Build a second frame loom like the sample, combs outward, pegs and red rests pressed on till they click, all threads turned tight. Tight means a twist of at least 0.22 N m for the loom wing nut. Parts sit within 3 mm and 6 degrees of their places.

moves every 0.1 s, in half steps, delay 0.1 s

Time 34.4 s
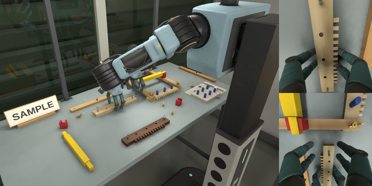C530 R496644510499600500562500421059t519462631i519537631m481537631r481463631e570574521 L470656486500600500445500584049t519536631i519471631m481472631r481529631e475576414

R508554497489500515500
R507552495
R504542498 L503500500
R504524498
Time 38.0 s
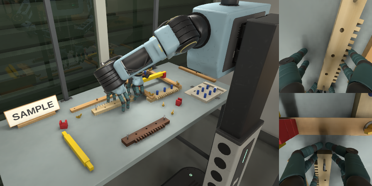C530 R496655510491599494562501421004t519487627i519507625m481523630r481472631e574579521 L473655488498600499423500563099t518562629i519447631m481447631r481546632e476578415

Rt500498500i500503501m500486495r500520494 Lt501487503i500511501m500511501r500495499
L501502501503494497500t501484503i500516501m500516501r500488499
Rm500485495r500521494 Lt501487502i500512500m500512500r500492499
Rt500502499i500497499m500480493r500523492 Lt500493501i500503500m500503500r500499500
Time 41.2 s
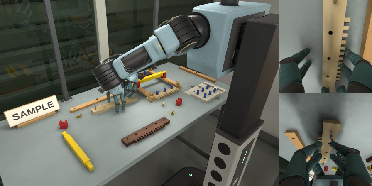C530 R481646500464589472562500421016t519486631i519518631m481518631r481484631e576581522 L470655487499600499446500584082t519551631i519453631m481454631r481541631e475576414

R494498495496500507500t500506500i500495500m500495500r500506500
R498498496t500506500i500495500m500495500r500506500
Rt500506500i500495500m500495500r500506500
Ri500495500m500495500r500506500
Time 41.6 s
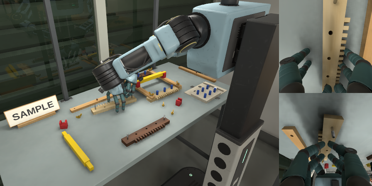C530 R480646499461587470562500421002t519494631i519512631m481512631r481492631e576582521 L470655487499600499446500584082t519551631i519453631m481454631r481541631e475576414

Ri500495500m500495500
Ri500495500m500495500
Ri500494499m500495500
Rt500503499i500496498m500497499r500504498
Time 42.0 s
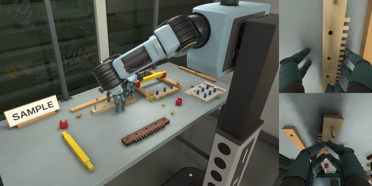C530 R480646499461587470562500421000t519495632i519508632m481508632r481494632e576582521 L470655487499600499446500584082t519551631i519453631m481454631r481541631e475576414

Rt500503498i500495497m500497498r500505497
Ri500496498r500505498
Rt500504498i500494498m500496498r500506498
Ri500494498m500495498r500506498
R503502497
R504508493
R504514493r500505497
R504518496t500503498
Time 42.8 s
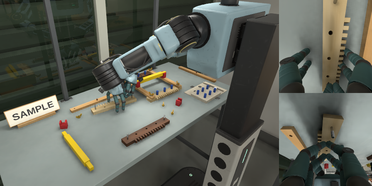C530 R480647499461587470562501421000t519495631i519508631m481508631r481496632e576582521 L470655487499600499446500584082t519551631i519453631m481454631r481541631e475576414

R504518498i500495497
R503518500
R504516501t500504498i500494497r500506497
R504520501t500507497i500489496m500489495r500511495
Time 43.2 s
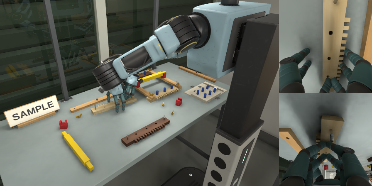C530 R480649498460587470562500421000t518495630i519508630m481508631r481496631e576582519 L470656486499600499446500584082t519552631i519453631m481454631r481541631e475576415

R504522501t500509497i500486495m500487494r500514494 Lt500501501i500497501m500497501r500505501
R504524501m500487494 Lt500508501i500489501m500488501r500514501
L500498503503500500500t500510501i500482500m500482500r500522500
R504526501r500513493 L500500506503498500500t500511500i500484499m500484499r500523499
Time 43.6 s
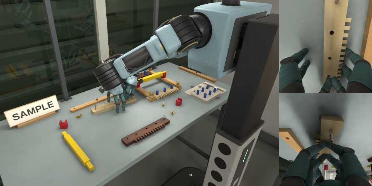C530 R480649498460587470562501421000t518496630i519507630m481508631r481496631e575582519 L470655486499600499446500584094t519557632i519447632m481447632r481544633e475576415

L498502509t500507499r500526496
L498502511500496500500r500529493
R503526503497500500500 L496504513500496500500r500533490
L496504516500494500500r500536487
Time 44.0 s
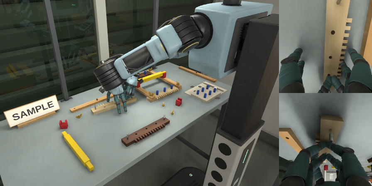C530 R480649498460587470562501421000t518496631i519506630m481508631r481497631e575582518 L471655486499600500445500583112t519566631i519434631m481434631r481546636e475576414

L495506517500494500500r500539484
L494506519500494500500r500542482
Rt501509496 L492506517500494500500r500543480
L492504517500492500500r500544478
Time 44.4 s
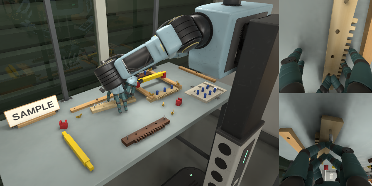C530 R480649499460587471562502421000t517494631i519505630m481508631r481497631e575582518 L471655487500600500442500582112t519566631i519434631m481434631r481552636e476577416

L491504516501492501500r500543476
L489504517500492503500r500544474
L489504517500492503500t500499501r500546472
L489504517500492503500t500498501r500548470
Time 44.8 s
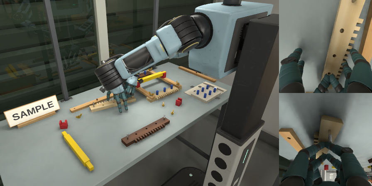C530 R480649499459587471562502421000t517493631i519504630m481508631r481497631e575582518 L471655488500600500441500580112t519568630i519434631m481434631r481553636e476577416

L488504516500490503500t500497502r500549468
L488504516t500496502r500550466
L488504516500492503500t500495502
L488504513t500493502
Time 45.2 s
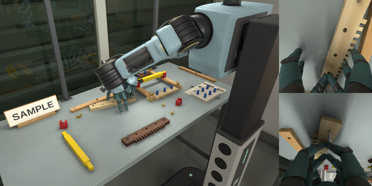C530 R480649499459587471562503421000t517493631i519503630m481508631r481497631e575582518 L471655489501600500439501579112t518570630i519434631m481434631r481554636e476577417

Lt501492503
hold
Lt501491504
Lt501490504
Lt500489504
Lt500489504
L488504510501494501500t500488504
R504528496 L488504510503494497500t501488504
L486504509505494491500t501487504
